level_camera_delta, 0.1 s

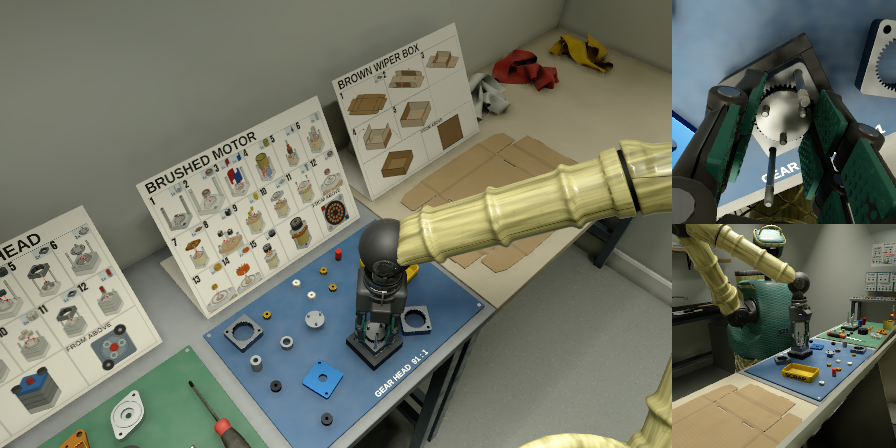R 82 826 496, -1 100 1, 100 1 -7, 35. Camera 890, 1 74 67, 100 -1 0

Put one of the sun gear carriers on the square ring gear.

R500500500500500500494
